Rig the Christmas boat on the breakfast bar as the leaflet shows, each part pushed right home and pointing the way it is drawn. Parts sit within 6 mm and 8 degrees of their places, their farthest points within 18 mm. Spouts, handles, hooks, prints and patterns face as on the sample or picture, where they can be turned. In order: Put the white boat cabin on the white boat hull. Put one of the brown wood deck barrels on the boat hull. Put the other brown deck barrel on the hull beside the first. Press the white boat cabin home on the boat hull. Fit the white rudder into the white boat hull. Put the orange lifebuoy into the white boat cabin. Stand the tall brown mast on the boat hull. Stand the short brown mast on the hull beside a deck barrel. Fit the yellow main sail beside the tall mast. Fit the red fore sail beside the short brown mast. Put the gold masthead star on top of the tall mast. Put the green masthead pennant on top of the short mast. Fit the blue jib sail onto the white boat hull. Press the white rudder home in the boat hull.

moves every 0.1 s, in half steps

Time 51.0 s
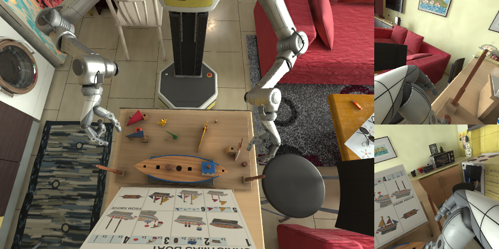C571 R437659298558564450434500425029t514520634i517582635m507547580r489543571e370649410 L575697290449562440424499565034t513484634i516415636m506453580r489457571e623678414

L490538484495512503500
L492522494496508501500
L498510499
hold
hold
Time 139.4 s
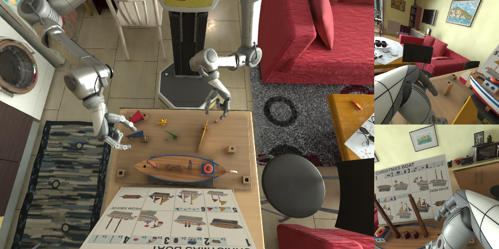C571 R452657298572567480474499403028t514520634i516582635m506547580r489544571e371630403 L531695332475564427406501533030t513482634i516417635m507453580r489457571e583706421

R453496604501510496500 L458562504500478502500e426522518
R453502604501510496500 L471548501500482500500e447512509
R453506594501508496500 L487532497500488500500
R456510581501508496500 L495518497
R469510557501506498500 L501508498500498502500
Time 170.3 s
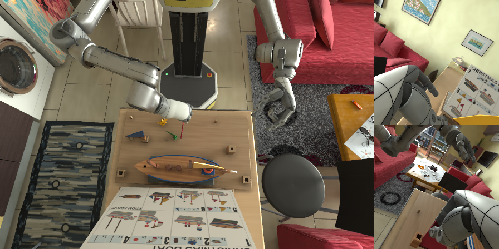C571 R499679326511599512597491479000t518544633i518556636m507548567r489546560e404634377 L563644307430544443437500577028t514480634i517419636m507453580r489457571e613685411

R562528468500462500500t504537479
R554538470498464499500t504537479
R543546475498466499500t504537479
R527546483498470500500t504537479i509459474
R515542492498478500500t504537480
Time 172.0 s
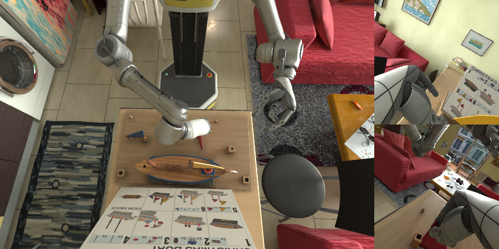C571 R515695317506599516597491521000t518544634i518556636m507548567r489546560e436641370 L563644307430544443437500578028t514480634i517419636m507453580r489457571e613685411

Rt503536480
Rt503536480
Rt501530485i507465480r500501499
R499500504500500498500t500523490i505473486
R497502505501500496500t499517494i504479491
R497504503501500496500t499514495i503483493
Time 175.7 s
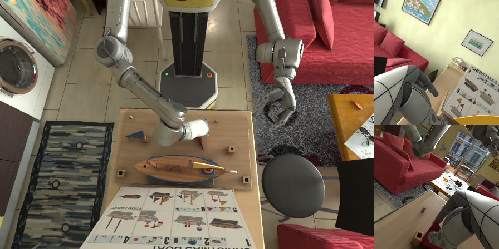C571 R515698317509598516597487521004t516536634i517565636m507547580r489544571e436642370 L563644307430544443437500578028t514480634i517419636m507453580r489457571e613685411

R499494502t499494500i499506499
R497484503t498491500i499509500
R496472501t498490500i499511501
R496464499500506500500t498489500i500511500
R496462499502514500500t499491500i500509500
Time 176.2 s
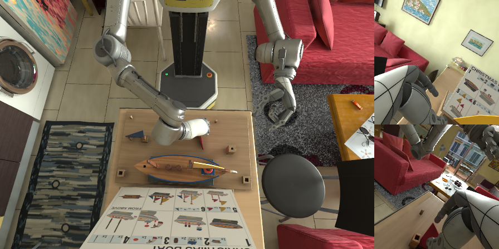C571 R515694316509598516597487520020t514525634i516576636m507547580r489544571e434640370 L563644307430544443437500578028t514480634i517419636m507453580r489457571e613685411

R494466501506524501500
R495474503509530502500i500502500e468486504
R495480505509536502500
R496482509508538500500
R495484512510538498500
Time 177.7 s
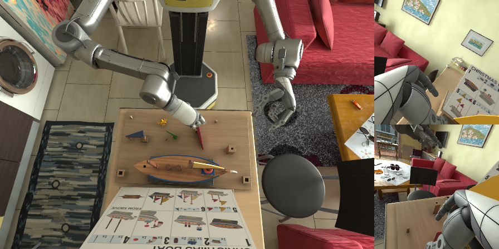C571 R512682325533592520568491428030t513518634i516583635m507547580r489544571e402635379 L563644307430544444437500578028t514480634i517419636m507453580r489457571e613685411

R495502522508536492500
R495502522506538492500
R495504520506538492500
R495506520506538492500
R495508520506538492500
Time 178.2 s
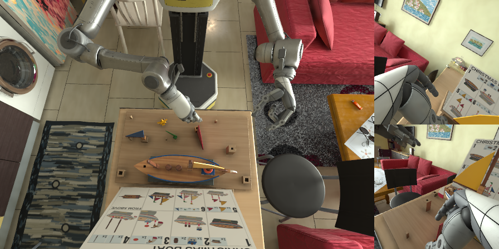C571 R512682330545589512539492408030t513518634i516583635m507547580r489544571e398648385 L563644307430544444437500578028t514480634i517419636m507453580r489457571e613685411

R495510520504538493500
R494512518504536491500
R496514517502536491500
R498516515502538491500
R497518513502538491500
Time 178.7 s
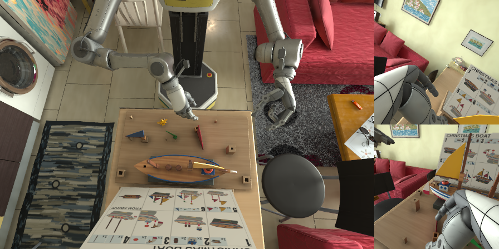C571 R511686333554584498505494400030t513518634i516583635m507547580r489544571e401665391 L563644307430544443437500578028t514480634i517419636m507453580r489457571e613685411

R497518511502538491500e527552518
R498518509500536492500e529548518
R499520506500536492500e535550518
R499520506500538490500e540550519
R499520506498538490500
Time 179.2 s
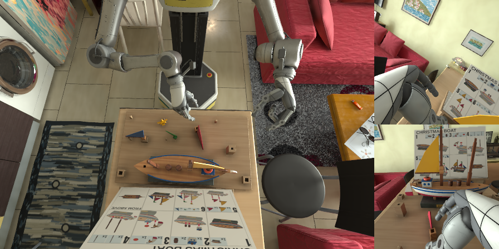C571 R510691334557579479470496405030t513518634i516583635m507547580r489544571e409679397 L563644307430544443437500578028t514480634i517419636m507453580r489457571e613685411

R499518504498536492500
R500520502498538492500
R500520500496538493500
R502520500494538493500e551532514
R502518500494536493500e552526512
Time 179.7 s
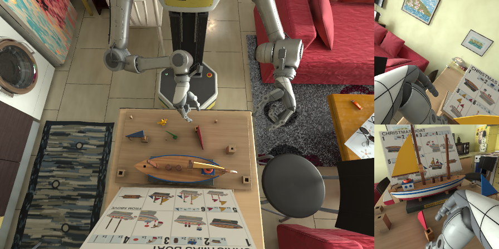C571 R510696333552574457439497421030t513518634i516583635m507547580r489544571e421690402 L563644307430544443437500578028t514480634i517419636m507453580r489457571e613685411

R502518500494536493500e554526511
R502518500494538493500e557524513
R501518498494538493500e561520512
R503516497494538493500e560518510
R503516495492538494500e562514508
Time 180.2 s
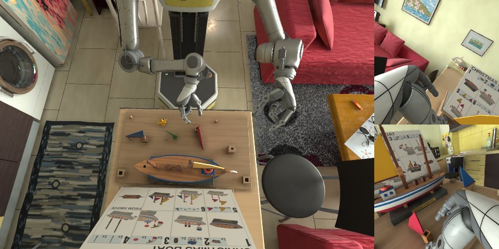C571 R510700331541569440418498443030t513518634i516583635m507547580r489544571e436696406 L563644307430544443437500578028t514480634i517419636m507453580r489457571e613685411

R505516495492538494500e562510508
R505516495493536496500
R503514497493532498500
R503508497493524498500
R500504500496514499500e531504511
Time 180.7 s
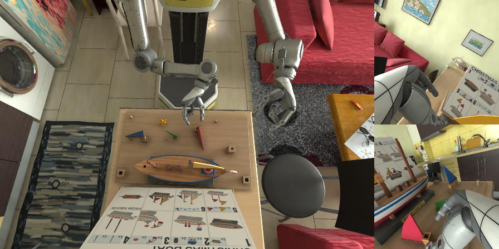C571 R511704329521563425404499472030t513518634i516583635m507547580r489544571e451698408 L563644307430544443437500578028t514480634i517419636m507453580r489457571e613685411

hold
hold
R499498502500500498500
hold
hold
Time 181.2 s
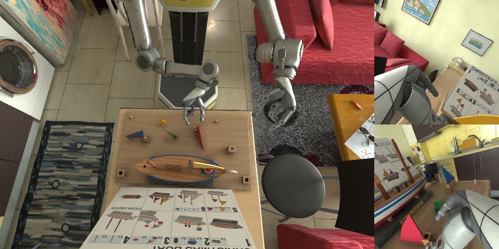C571 R511705329519562423403500476030t513518634i516583635m507547580r489544571e453699409 L563644307430544443437500578028t514480634i517419636m507453580r489457571e613685411

hold
hold
R500498500
hold
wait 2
R499506496t501505500i500496500
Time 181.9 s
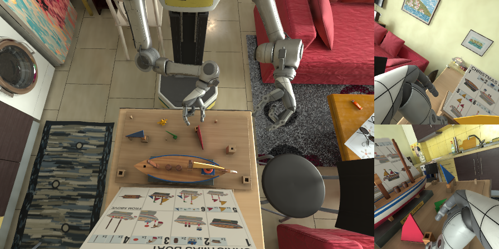C571 R511705329519562423403500476030t513518634i516583635m507547580r489544571e453699409 L563644307430544443437500578028t514480634i517419636m507453580r489457571e613685411

R500514492t501506500i500495500
R503522487502500500500t501506500i500495500
R504526484t501505500i500495500
R502524485t501504500i500495500
R501522487t501504500i500495500
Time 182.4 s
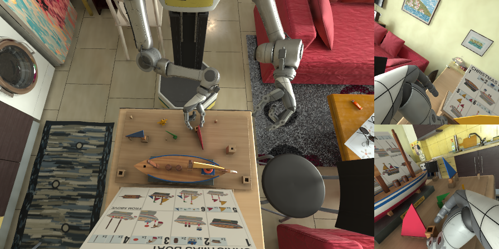C571 R513711324519562424403500476017t515527634i516575636m507547580r489544571e454699409 L563644307430544443437500578028t514480634i517419636m507453580r489457571e613685411

R500516492500498500500t501504500i500495500
R499510496t501504500i500495500
Rt501504500i500495500
R498500500t500504500i500494500
Rt501504500i501494500
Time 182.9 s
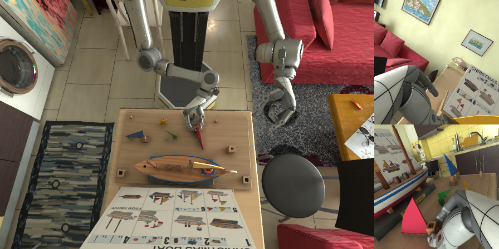C571 R513713323519562424403500475008t516533634i516568636m507547580r489544571e455699409 L563644307430544443437500578028t514480634i517419636m507453580r489457571e613685411

Rt501504500i501494500
Rt500507498i501492498
Rt502523492i503478491m500500498r500500497
Rt505537483i507465481m500500496
Rt505540480i508463478r500500497
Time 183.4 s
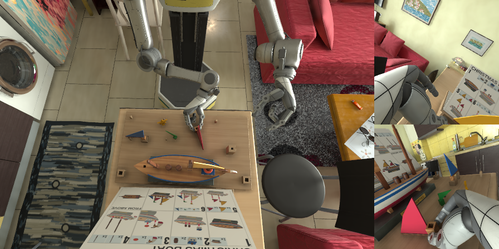C571 R513713323519562424403500475004t516535634i517563635m507547577r489544569e455699409 L563644307430544443437500578028t514480634i517419636m507453580r489457571e613685411

Rt505541479i508462478m500500497r500500497
Rt505541480m500500497r500500497
R499496502t505540480m500500497r500500497
R499490502t505540480i508461478m500500497r500501497
R496480501500498500500t505540480m500500497r500501497
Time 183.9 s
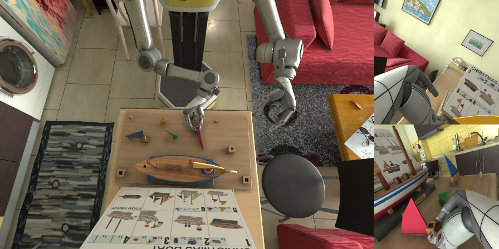C571 R513713323519562424403500475004t516536634i517564635m507547573r489544564e455698409 L563644307430544443437500578028t514480634i517419636m507453580r489457571e613685411

R489460498500490500500t505540480m500500497r500501497e475490483
R480440495500482500500t505540480m500500497e455488476
R466422486500474498500t505540480m500501497r500501498e436482473
R453410476500468498500t505540480e419476471
R445404470500464498500t505540480r500501499e408468469
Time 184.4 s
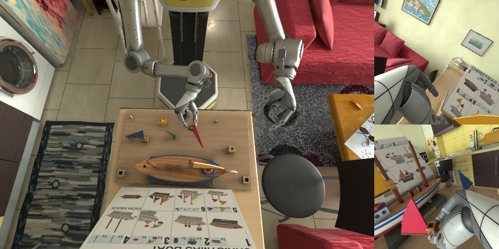C571 R506694319536562430411501455004t516536634i517564635m507548568r489546560e441695403 L563644307430544444437500578028t514480634i517419636m507453580r489457571e613684411

R440406467500464498500t505540480e404462470
R438406464498464499500t505540480e403454472
R437410462498464499500t505540480e404448476
R436412458500464500500t505540480e408442477
R435410454500462500500t505540480e410436479
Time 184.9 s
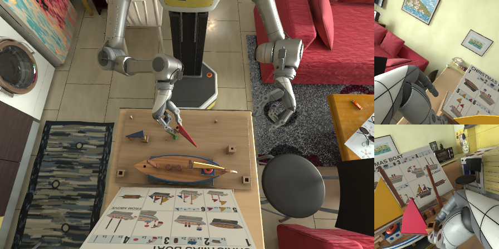C571 R491670309557562446431501428004t516536634i517564635m507548568r489546560e416682396 L563644307430544443437500578028t514480634i517419636m507453580r489457571e613685411

R438412449500464498500t505540480e415428482
R439414445500464498500t505540480
R440416441500464498500t505540480
R444418438500464498500t505540480
R450420430500464498500t505540480
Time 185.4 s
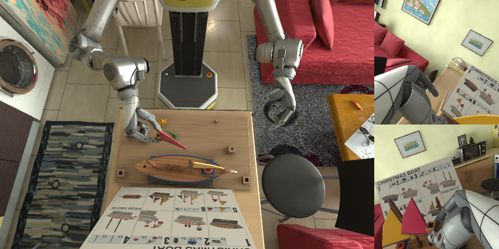C571 R478650295571562466456502410004t516536634i517564635m507548568r489546560e397661391 L563644307430544443437500578028t514480634i517419636m507453580r489457571e613685411

R455424425500464498500t505540480
R464434420500464498500t505540480
R474450420500468500500t505540480
R488476435500476500500t505540480
R499500455500482500500t505540480
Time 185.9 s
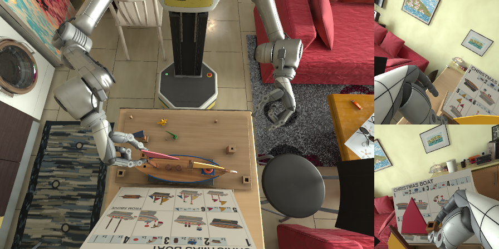C571 R470636276579561491487502401004t516536634i517564635m507548568r489546560e398639382 L563644307430544443437500577028t514480634i517419636m507453580r489457571e613685411

R503514477t505540480
R501514494500498500500t505540480
Rt505540480
R499502502t505540480
Rt505540480
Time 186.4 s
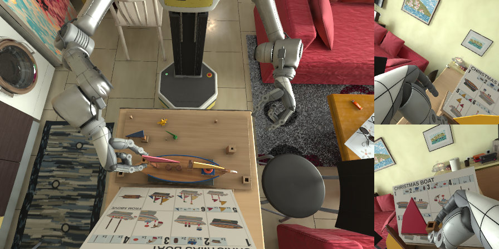C571 R471638273579561493490502401004t516536634i517564635m507548568r489546560e401639380 L563644307430544443437500578028t514480634i517419636m507453580r489457571e613685411

Rt505540480
Rt505540480
Rt505540480
R501500504t505540480
R501500506t505540480
Rt505540480
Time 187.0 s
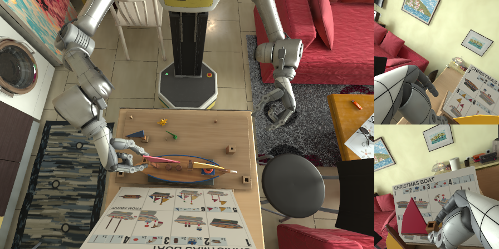C571 R471638274579561493490502401004t516536634i517564635m507548568r489546560e401639380 L563644307430544443437500578028t514480634i517419636m507453580r489457571e613685411

Rt505540480
Rt505540480
Rt505540480
Rt505540480
R499498504501500498500t505540480
R499502504t505540480
R497504505501500498500t505540480
R497508505t505540480
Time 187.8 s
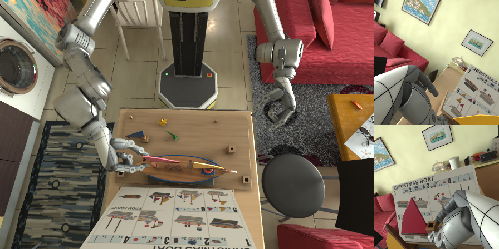C571 R471639274580560494490503401004t516536634i517564635m507548568r489546560e400640381 L563644307430544443437500578028t514480634i517419636m507453580r489457571e613685411

R499510504t505540480
R501512504t505540480
R501510504t505540480
Rt505540480
Rt505540480
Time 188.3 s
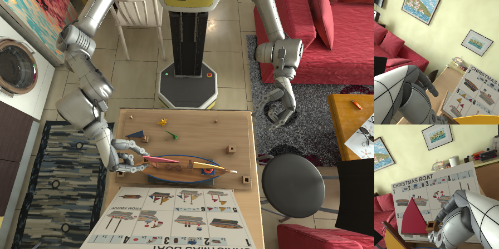C571 R471642274580560494490503401004t516536634i517564635m507548568r489546560e400641381 L563644307430544443437500578028t514480634i517419636m507453580r489457571e613685411

R499502502t505540480
Rt505540480
Rt505540480
Rt505540480
Rt505540480
R501500504t505540480
R501502504500500502500t505540480
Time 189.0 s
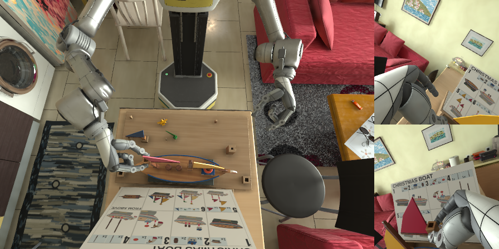C571 R471642274580560494490503401004t516536634i517564635m507548568r489546560e400642381 L563644307430544443437500578028t514480634i517419636m507453580r489457571e613685411

R501506504t505540480
R500510502500500502500t505540480
R499512502t505540480
R499510504t505540480
R499508504t505540480
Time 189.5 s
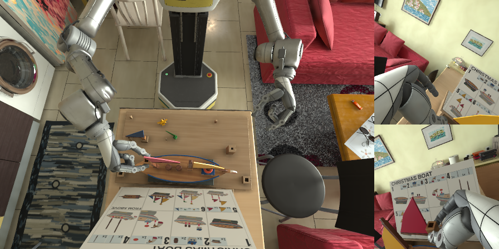C571 R471645274579561494490504401004t516536634i517564635m507548568r489546560e400642381 L563644307430544443437500578028t514480634i517419636m507453580r489457571e613685411

Rt505540480
Rt505540480
Rt505540480
Rt505540480
R500504502t505540480
R501512504t505540480
R501528504t505540480
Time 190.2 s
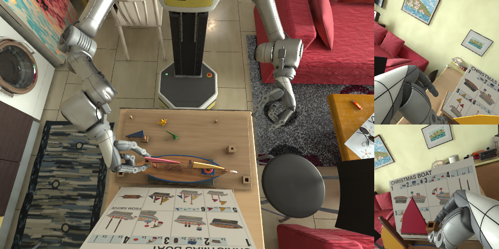C571 R471646274579561494490504401004t516536634i517564635m507548568r489546560e400643382 L563644307430544443437500578028t514480634i517419636m507453580r489457571e613685411

R501546504t505540480e503518503
R501564504t505540480
R501578506t505540480
R501582506t505540480
R501578504t505540480
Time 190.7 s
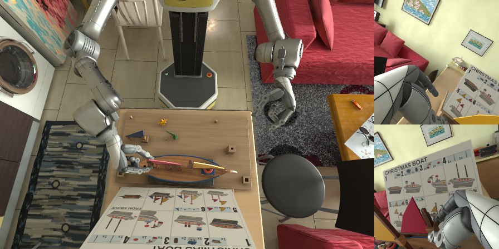C571 R471662275579561494490504401004t516536634i517564635m507548568r489546560e401651384 L563644307430544443437500578028t514480634i517419636m507453580r489457571e613685411

R501564504t505540480
R501544504t506540480
R501528504t506540480
R501518504t506540480
R501510504t506540480
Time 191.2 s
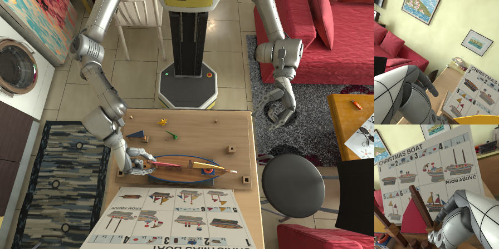C571 R471673275579561494490504401004t516536634i517564635m507548568r489546560e402657386 L563644307430544443437500578028t514480634i517419636m507453580r489457571e613685411

Rt506540480
Rt506540480
Rt506539480
Rt506540480
Rt503521492i504479491 L495498503500502500500t501496500i500504500
Rt500500501i500499500 L488498509t501494499i500505499r500500499
R500500502t500499500i499500500 L471504515500502498500t500497500i499501500r500500501
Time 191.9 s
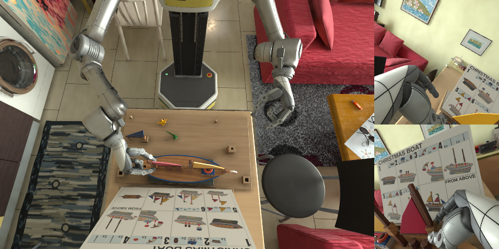C571 R471673275579561494490504401006t516534635i518566636m507548568r489546560e402657386 L561644308430544444438500578021t514475634i517423635m507453580r489457571e613685411

Ri499500500 L448518523501504496500t500499500i500501500r500500501
Rt500500499i499500499 L429530528503506495500t500495499i500505499m500500498r500500498
Rt500500499i500501499 L419542530503506495500t500501500i500501500m499500500r500500499
R497492503t499496499i499504499m500500501r500500501 L417550531503506495500t500501500m500500501
R491484504t499493500i499509500m500500502r500498505 L415552531503506495500r500500501e457530509
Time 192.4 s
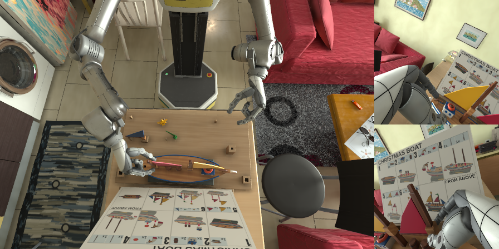C571 R471673275579561494490504401011t515531633i517569635m507548568r489546561e402657386 L542655315429549448441501581021t514475634i516423635m507453580r489457571e604692412

R483472506t498491500i499510500m500499508r500499506 L417554531503506495500e459528508
R476462510500504500500t499491500i500510500m499499505r500499506 L417556531503506495500e455530511
R465450519500510498500t499493500i500507500m499500507r500499506 L418556528503506495500e453528511
R457440533497518495500m500500506 L418556528503508495500
R450434549494526493500m500500505r500499503 L418558528505508495500
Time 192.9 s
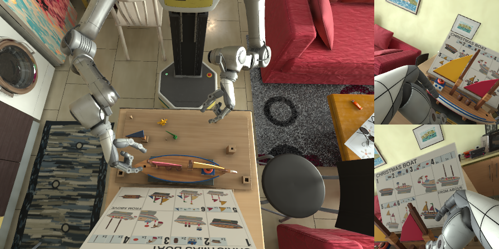C571 R462661279579559485480503402028t514520634i516581635m507547579r489544570e394655390 L520670323429553454446501584021t514475634i516423635m507453580r489457571e592700415

R447430562494530491500 L420558528503506495500
R447428569493530489500 L420558526503506497500e454522513
R450430572493530489500 L420558526503506497500e456518513
R452432574494532491500 L421558523503506495500e454516513
R450432574494532491500 L423560523503506495500e454516513
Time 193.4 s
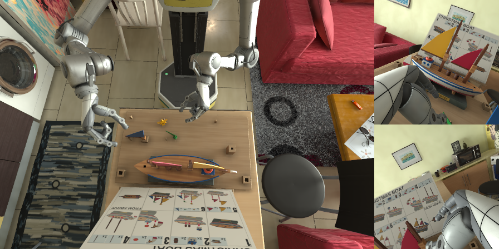C571 R447642296576551458452500412029t514520634i516582635m507547580r489543571e381661405 L498687329429558459450501587021t514475634i516423635m507453580r489457571e579706420

R452434572496530491500 L425560522503506495500e471504501
R459440568496528491500 L431558519503506495500e485496487
R468450555496522493500 L442550514503506497500e490492484
R480468536497516495500 L457542509e497490478
R492482518 L470528505502504500500e501488477
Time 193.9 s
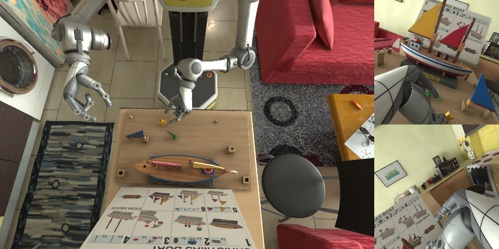C571 R437629309568544441435500424029t514520634i516582635m507547580r489543571e375662413 L481701333430561463454500589021t514475634i516423635m507453580r489457571e574706418

R500494508500504500500 L484518502e499492486
L492508502
R503498503
L503498503500500498500
L502496501
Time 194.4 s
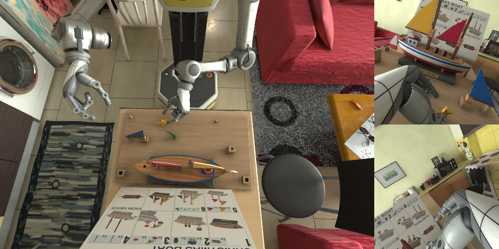C571 R437629310568544441434500425029t514520634i516582635m507547580r489543571e375662413 L480702333430562464455501589021t514475634i516423635m507453580r489457571e574705417

L502496501500500500500
L502498501
hold
R504496501 L506498501
R506496501 L507498502
hold
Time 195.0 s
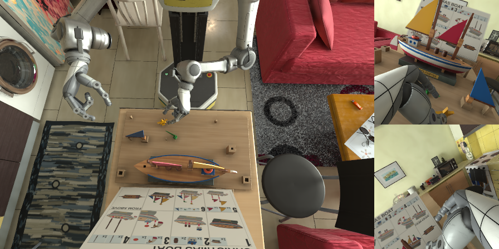C571 R437629309568544441434500425029t514520634i516582635m507547580r489543571e375662412 L480702333430562464455500589021t514475634i516423635m507453580r489457571e574705417

hold
L502498501
hold
L500502500t501497500i500504500
L496510499t501495500i500505500
L489518497i500505500
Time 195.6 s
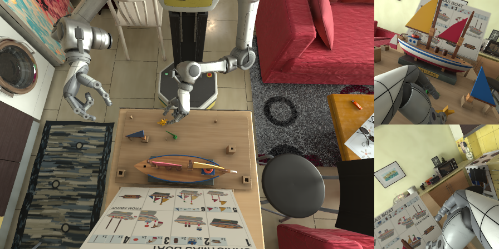C571 R438629309568544441434500425029t514520634i516582635m507547580r489543571e375662412 L480704332430562464455500589015t515471634i517427636m507453580r489457571e573705417

L484522494t501496500i500505500e491496490
L484526494500498500500i500505500e500490482
L486524493t500497500i500506500e501488479
L491518496t500497500i500506500e499492486
L495510497t501497500i501506500
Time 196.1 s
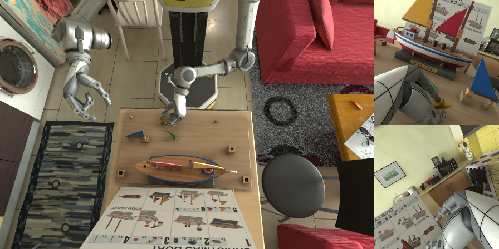C571 R438629309568544441434500425029t514520634i516582635m507547580r489543571e375662412 L475710330430562464454500589007t516467634i517435636m507453580r489457571e572703414

L498504500t501497500i501506500
L500500502t501497500i501506500
Lt501497501i501506500
Lt500496500i500505499
Lt501495500i500504499
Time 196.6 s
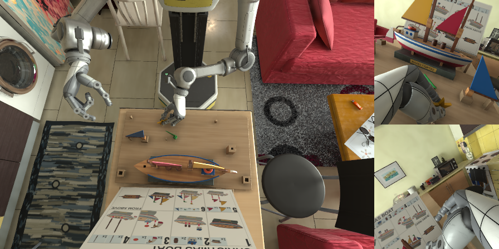C571 R438629309568544441434500425029t514520634i516582635m507547580r489543571e375662412 L475711330430562464454500589000t516463635i518443636m507453580r489457571e572704414

Lt500498499
Lt501483494i503518493m500500498r500500498
Lt504469486i507533483m500500496r500500497
Lt505460479i509540475r500500497
Lt505461479m500500497r500500497
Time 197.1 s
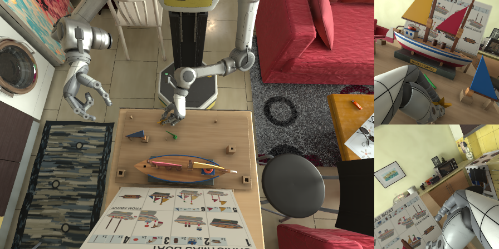C571 R438629309568544441434500425029t514520634i516582635m507547580r489543571e375662412 L475711330430562464454500589000t517461634i518445635m507453577r489457568e572704414

Lt505461479m500500497r500500497
L502494501t505461479m500500497r500500497
L502488501t505462480m500500497r500499497
L502470501500502500500t505462480m500500497r500499497
L506450499500504500500t505462480m500500497r500499497
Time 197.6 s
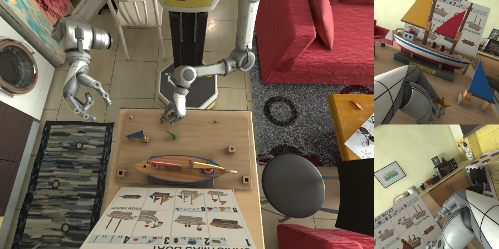C571 R437629309568544441434500425029t514520634i516582635m507547580r489543571e375662412 L475707330430562464455500589000t517460634i518445635m507452572r489456563e572703413

L512430491500506500500t505462480m500500497e515472461
L517412486500510500500t505462480m500500497r500499498e522460447
L523402478500512500500t505462480m500499498e525454442
L528398471500512500500t505462480r500498499e526448440
L532400463500512500500t505462480e528440439
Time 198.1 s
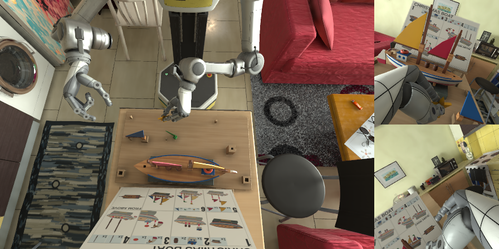C571 R438629309568544441434500425029t514520634i516582635m507547580r489543571e375662412 L480686325427562470462500593000t517460634i518445635m507452568r489454560e578693400

L533402459500512500500t505462480e529436441
L534404453500512500500t505462480e529432443
L535406450500510500500t505462480e528428446
L538408445500510500500t504462480e529426450
L537410441500510500500t504462480e526424455
